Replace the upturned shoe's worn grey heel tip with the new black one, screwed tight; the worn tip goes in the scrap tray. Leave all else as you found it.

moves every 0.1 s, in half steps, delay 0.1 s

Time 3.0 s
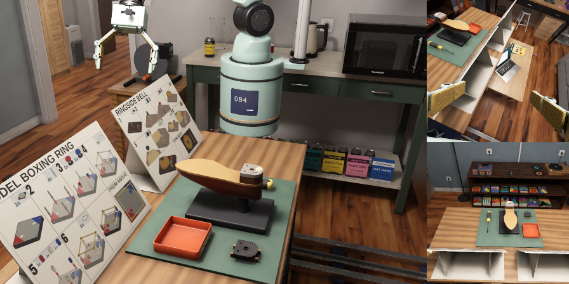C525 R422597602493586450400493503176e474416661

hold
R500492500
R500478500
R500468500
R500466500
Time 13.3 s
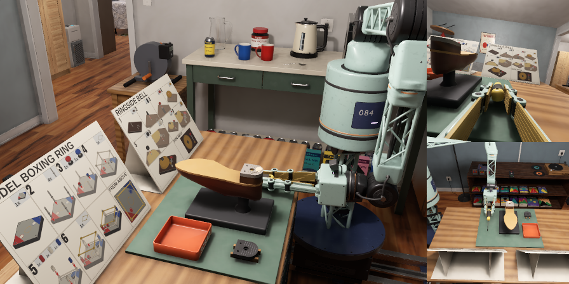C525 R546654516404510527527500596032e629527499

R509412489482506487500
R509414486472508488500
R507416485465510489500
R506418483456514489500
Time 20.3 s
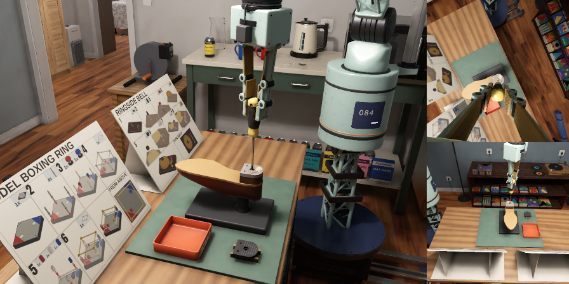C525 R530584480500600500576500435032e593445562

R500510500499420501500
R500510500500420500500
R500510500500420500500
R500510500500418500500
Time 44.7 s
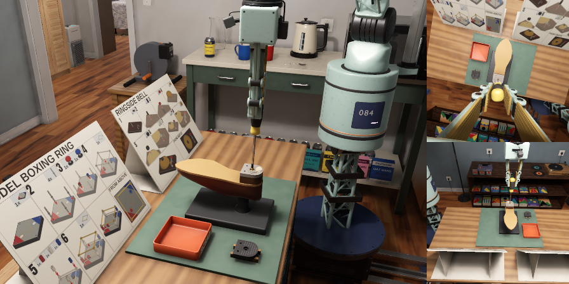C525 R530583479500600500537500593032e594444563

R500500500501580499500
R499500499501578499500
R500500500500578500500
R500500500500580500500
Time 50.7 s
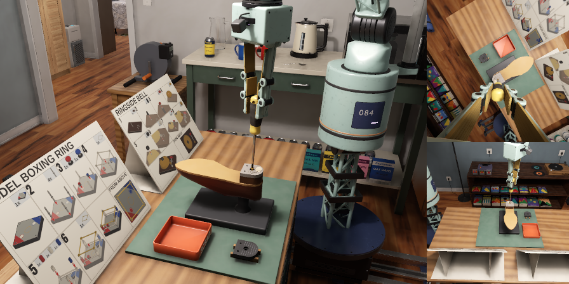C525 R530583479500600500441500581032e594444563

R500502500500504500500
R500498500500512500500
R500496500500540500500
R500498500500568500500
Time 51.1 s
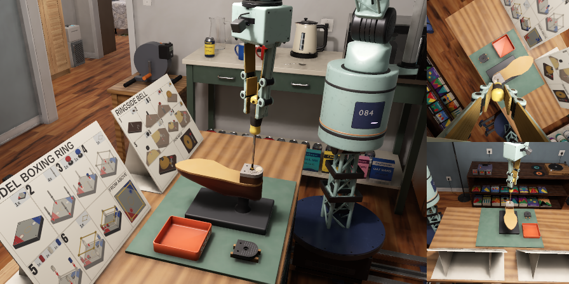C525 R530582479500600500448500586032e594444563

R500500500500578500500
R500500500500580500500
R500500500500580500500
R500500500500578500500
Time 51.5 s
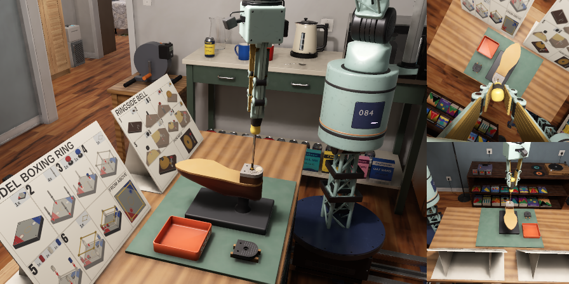C525 R530582479500600500506500600032e594444563

R500500500500578500500
R500500500500580500500
R500500500500582500500
R500500500500580500500
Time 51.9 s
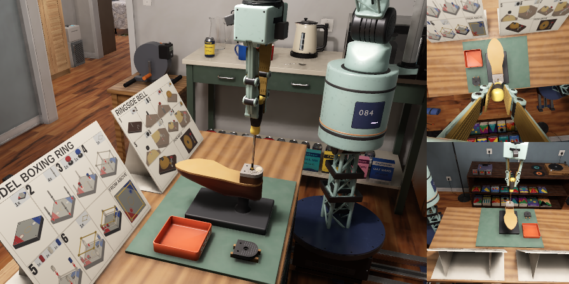C525 R530582479500600500563500577032e594444563

R500500500500580500500
R500498500500580500500
R500498500500580500500
R499498501500580500500
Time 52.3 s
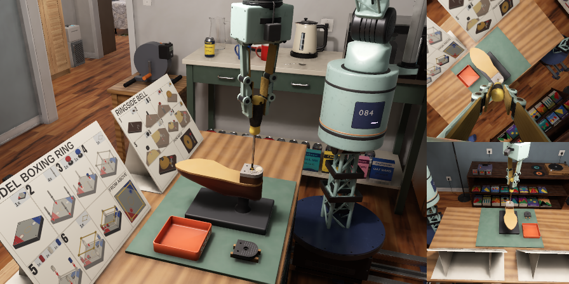C525 R530582479500600500597500526032e594444563

R499500501500580500500
R500500500500580500500
R500500500500580500500
R500500500500580500500
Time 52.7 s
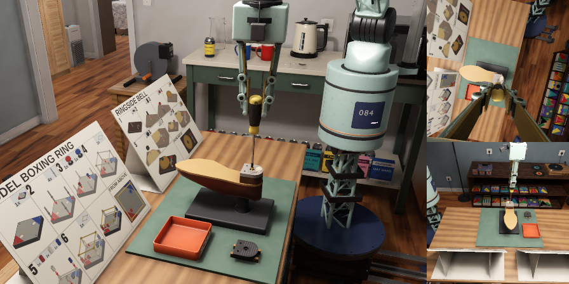C525 R530582480500600500594500465032e594444563

R500500500500580500500
R500500500500580500500
R500500500500580500500
R500500500500580500500
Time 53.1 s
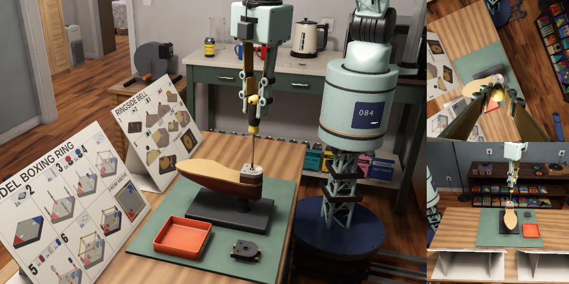C525 R530582480500600500555500417032e594444563

R501500501500580500500
R501500501500580500500
R500500500500580500500
R500500500500580500500
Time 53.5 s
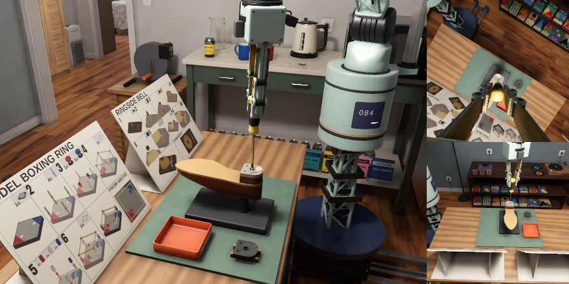C525 R530582480500600500496500400032e594444563

R500500500500580500500
R500498500500580500500
R500500500500580500500
R500500500500580500500
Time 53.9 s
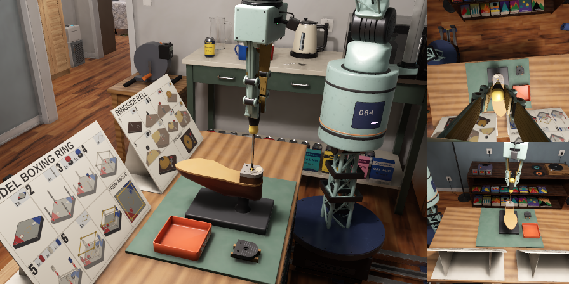C525 R530582480500600500439500421032e594444563

R500500500500572500500
R500504500500542500500
R500508500500506500500
R500506500500464500500
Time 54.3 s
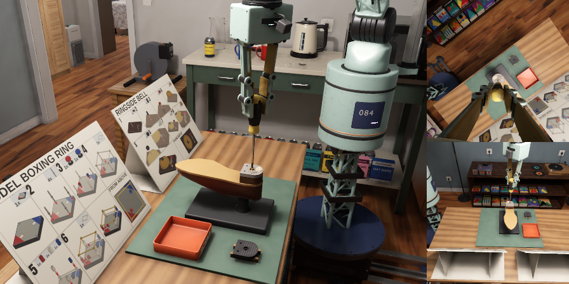C525 R530583480500600500412500453032e594444563

R500506500500432500500
R500506500500420500500
R500506500500418500500
R500506500500418500500
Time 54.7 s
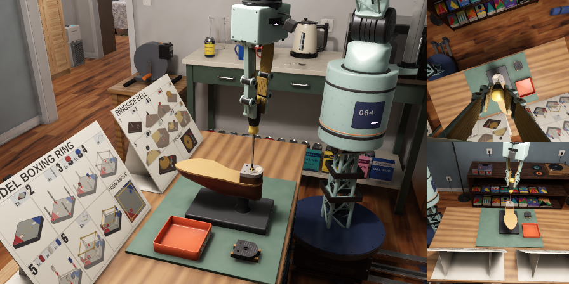C525 R530583480500600500445500417032e594444563

R500506500500420500500
R500506500500420500500
R500506500500418500500
R500506500500418500500
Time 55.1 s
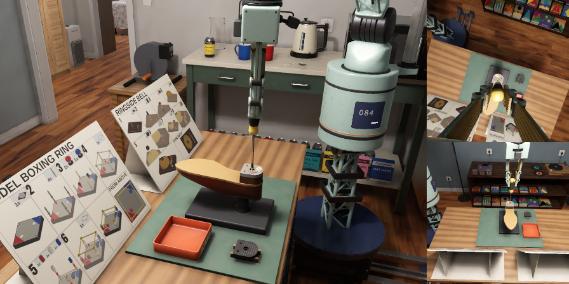C525 R530583480500600500503500400032e594444563

R500506500500418500500
R500506500500418500500
R499506499500418500500
R500506500500418500500
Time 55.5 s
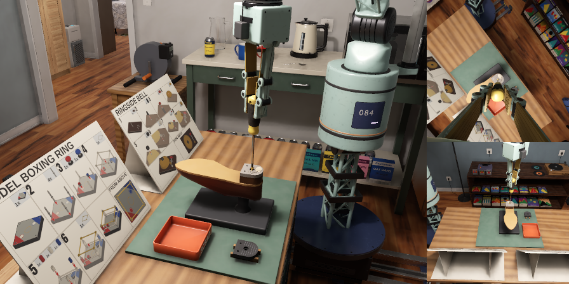C525 R530583480500600500560500420032e594444563

R500506500500418500500
R500506500500418500500
R500506500500420500500
R500506500500420500500
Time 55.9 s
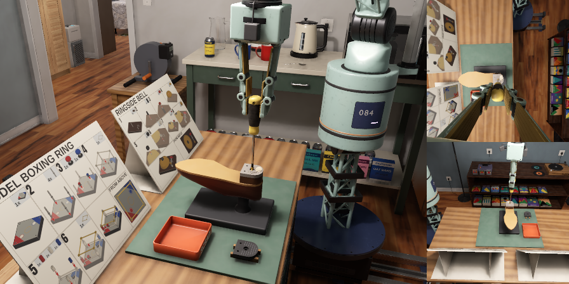C525 R530582480500600500595500470032e593444563

R500506500500418500500
R501506499500418500500
R501506499500418500500
R501506499500418500500
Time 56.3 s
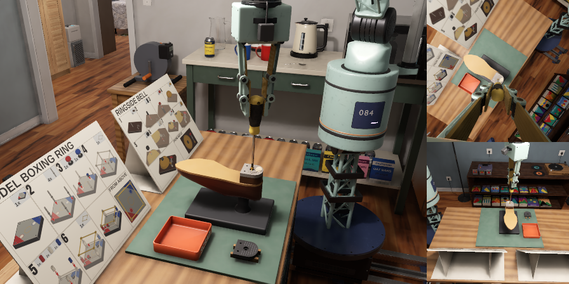C525 R530582479500600500595500531032e593444563

R500506500500418500500
R500506500500418500500
R500506500500418500500
R500506500500420500500
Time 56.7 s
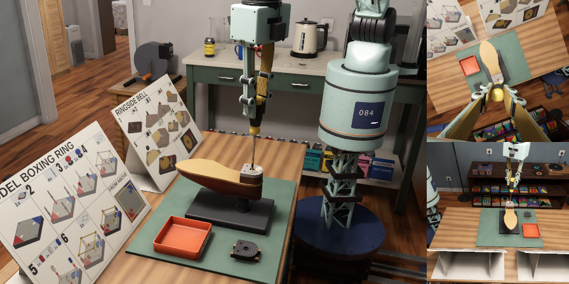C525 R530582479500600500560500580032e593445563

R500506500500418500500
R501506501499418501500
R503506500499420501500
R501506499500418500500
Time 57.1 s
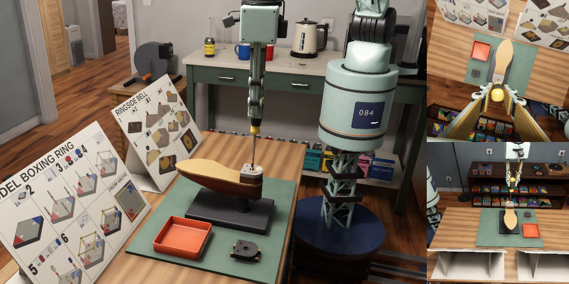C525 R530582479500600500503500600032e594444563

R500506500500418500500
R500506500500418500500
R500506500500440500500
R500506500500474500500
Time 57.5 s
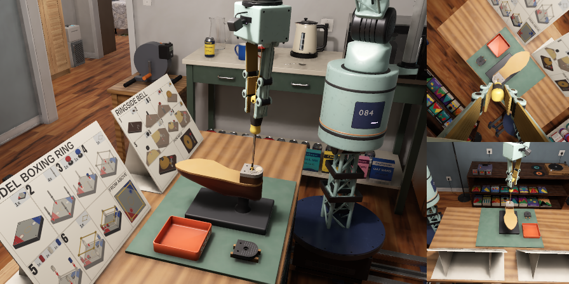C525 R530582479500600500446500584032e594444563

R500506500
hold
R500506500500498500500
R500504500500500500500
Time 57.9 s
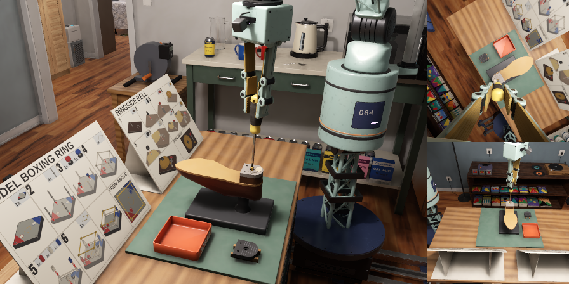C525 R530582479500600500441500581032e594444563

R501498501500506500500
R500496500500528500500
R500498500500558500500
R500500500500576500500
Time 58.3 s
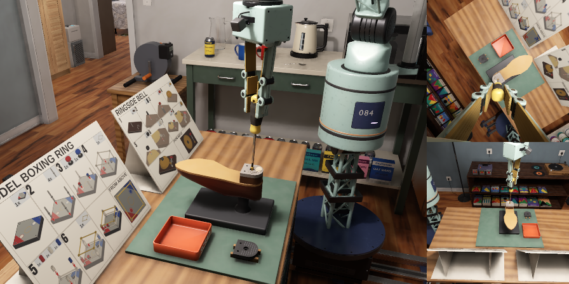C525 R530582479500600500455500589032e594444563

R499500499500580500500
R500500500500580500500
R500500500500578500500
R500500500500578500500
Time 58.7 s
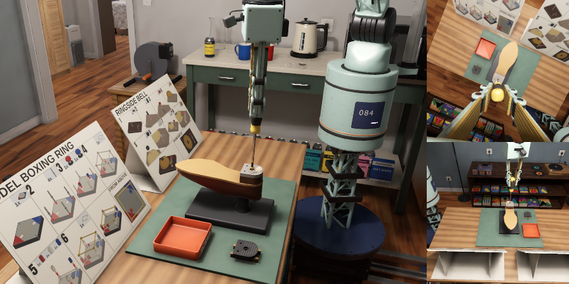C525 R530582479500600500515500599032e594444563

R499500499500580500500
R499500499500580500500
R500500500500580500500
R500500500500580500500
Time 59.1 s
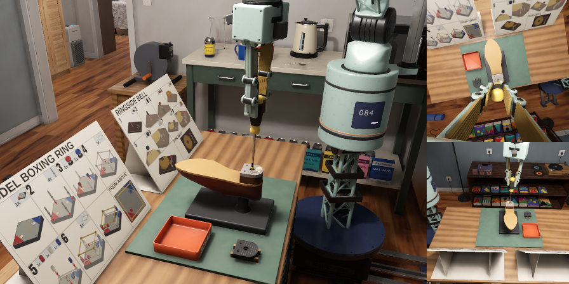C525 R530582479500600500570500571032e594444563

R500500500500580500500
R500498500500580500500
R500500500500580500500
R499500501500580500500
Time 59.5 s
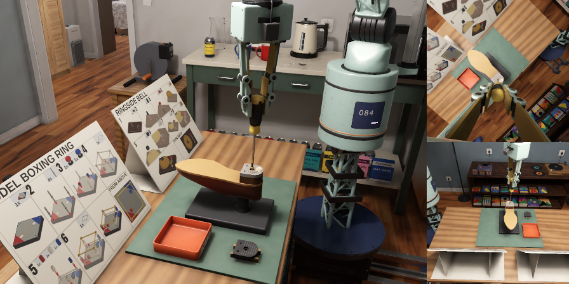C525 R530582479500600500599500517032e594444563

R499500501500580500500
R500500500500580500500
R500500500500580500500
R500500500500580500500
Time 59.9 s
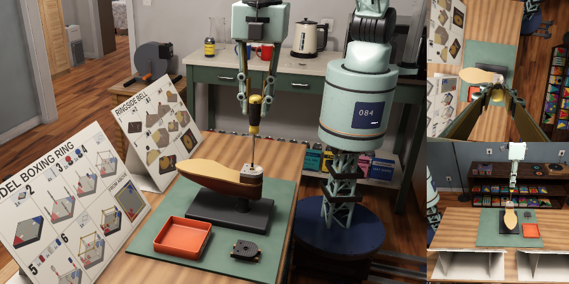C525 R530582479500600500590500456032e594444563

R500500500500580500500
R500500500500580500500
R500500500500582500500
R501498501499580499500
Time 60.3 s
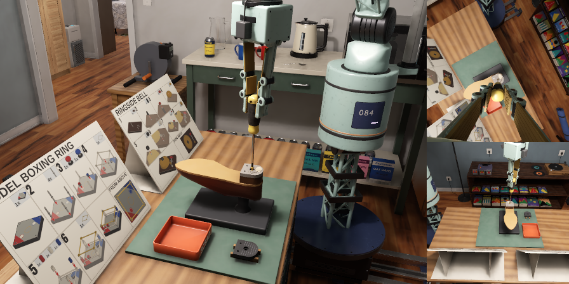C525 R530582479500600500547501412032e594444563

R501498501499580499500
R500498500500580500500
R500500500500580500500
R500500500500580500500
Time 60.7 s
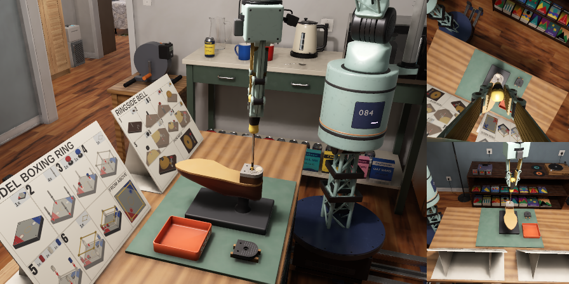C525 R530582480500600500487500401032e594444563

R500500500500580500500
R500500500500580500500
R501500501500580500500
R501500501500578500500
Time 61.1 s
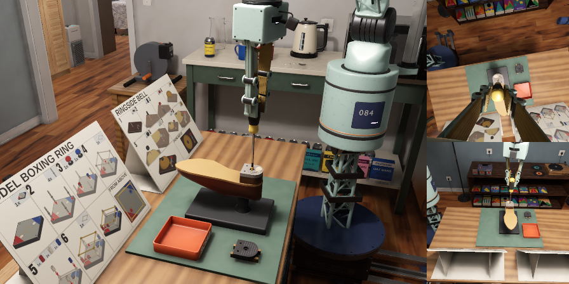C525 R530582480500600500431500427032e594444563

R500504500500556500500
R500508500500524500500
R500508500500480500500
R500508500500440500500
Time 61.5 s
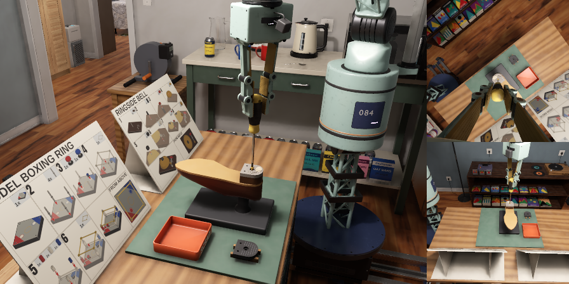C525 R530582480500600500412500452032e594444563

R499508499500422500500
R500508500500418500500
R500506500500418500500
R500506500500418500500
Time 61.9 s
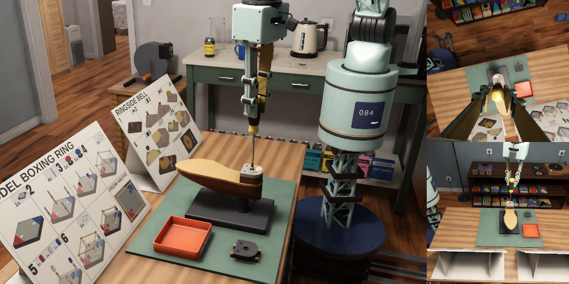C525 R530582480500600500453500412032e594444563

R499506499500418500500
R500506500500420500500
R500506500500420500500
R500506500500418500500
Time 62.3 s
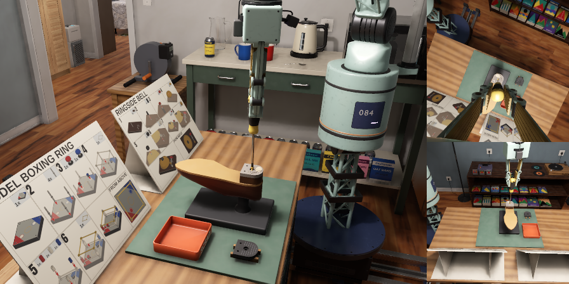C525 R530582480500600500512500401032e594444563

R500506500500418500500
R500506500500418500500
R500506500500418500500
R500506500500418500500
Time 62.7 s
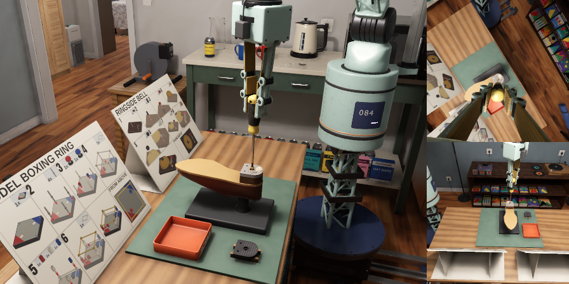C525 R530582480500600500567500426032e594444563

R500506500500418500500
R500506500500420500500
R499506499500418500500
R499506499500418500500
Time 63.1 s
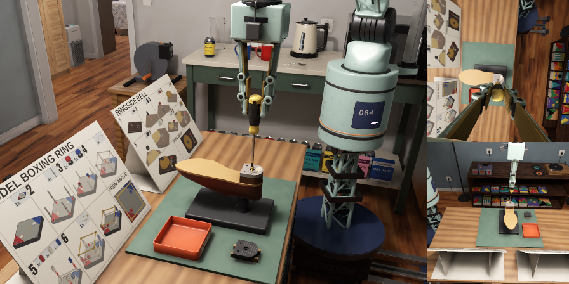C525 R530582479500600500598500479032e593444563

R500506500500418500500
R501506499500418500500
R501506499500420500500
R501506499500418500500
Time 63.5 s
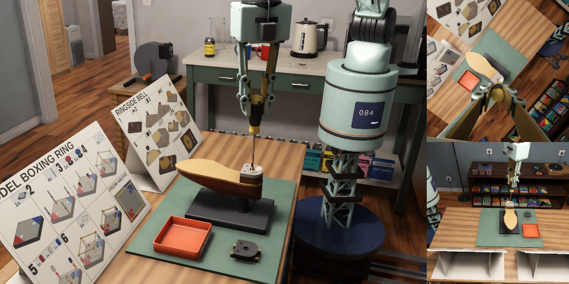C525 R530582479500600500592500539032e593445563

R501506501500418500500
R501506501500418500500
R500506500500418500500
R500506500500418500500
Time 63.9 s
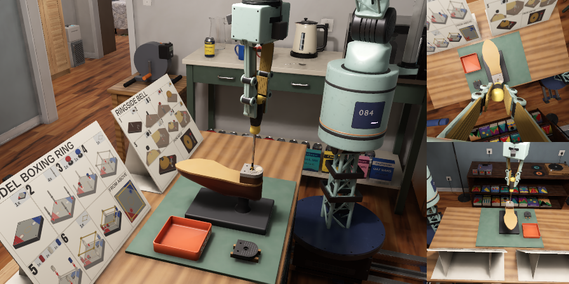C525 R530582479500600500552500585032e594444563

R500506500500418500500
R500506500500418500500
R500506500500420500500
R500506500500418500500
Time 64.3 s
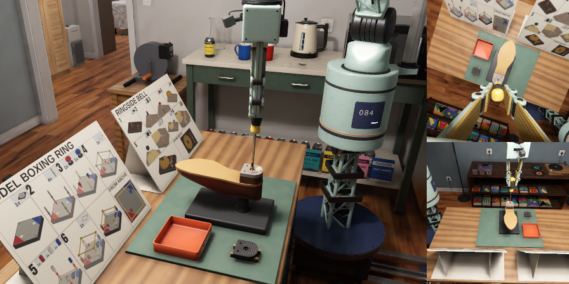C525 R530582479500600500493500600032e593444563

R501506501499418501500
R501506501499428501500
R500506500500458500500
hold
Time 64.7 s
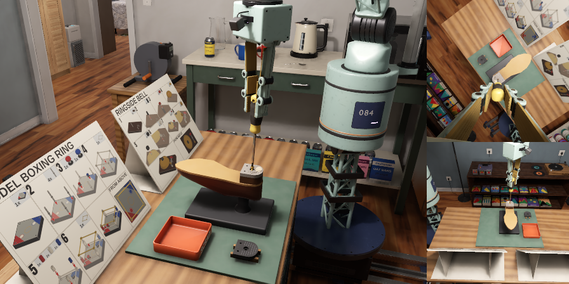C525 R530582480500600500442500582032e594444563

hold
hold
R500502500500504500500
R500498500500512500500
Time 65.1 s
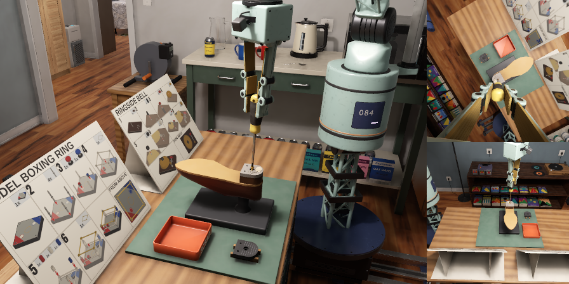C525 R530582479500600500441500581032e594444563

R500496500500540500500
R500498500500566500500
R500500500500578500500
R500500500500580500500
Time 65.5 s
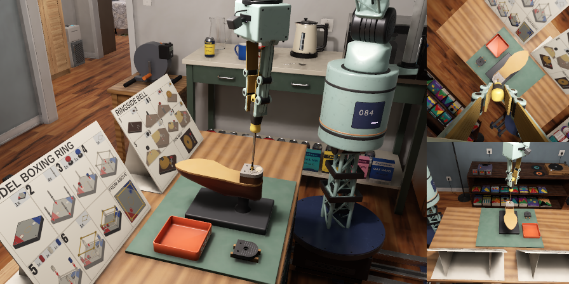C525 R530582479500600500475500597032e594444563

R500500500500580500500
R500500500500580500500
R500500500500580500500
R500500500500580500500
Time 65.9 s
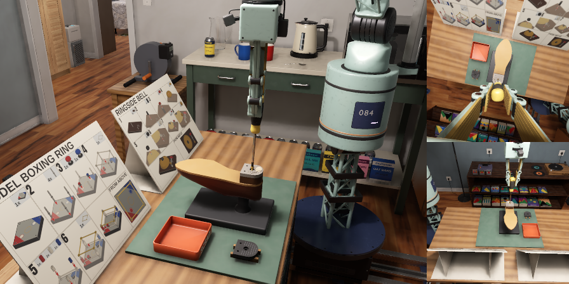C525 R530582479500600500536500593032e594444563

R500500500500580500500
R500500500500580500500
R500500500500580500500
R500500500500580500500
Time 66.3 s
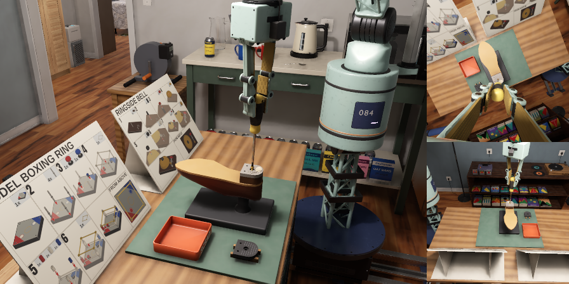C525 R530582479500600500584500555032e594444563

R500500500501580499500
R500498500500580500500
R499500501500580500500
R499500501500580500500
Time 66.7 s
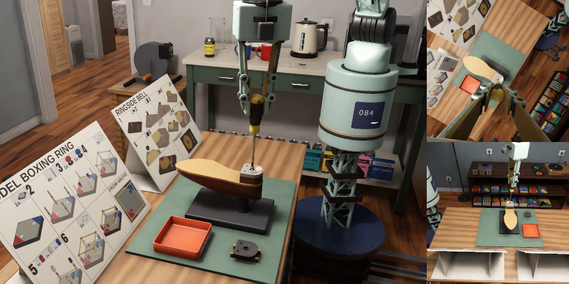C525 R530582479500600500600500495032e594444563

R500500500500580500500
R500500500500580500500
R500500500500580500500
R500500500500580500500
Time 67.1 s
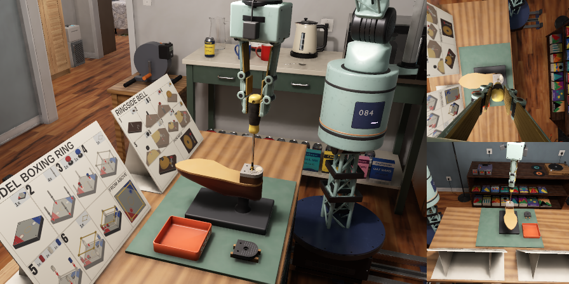C525 R530582479500600500578500438032e594444563

R500500500500580500500
R500500500500580500500
R500500500500582500500
R500498500500580500500
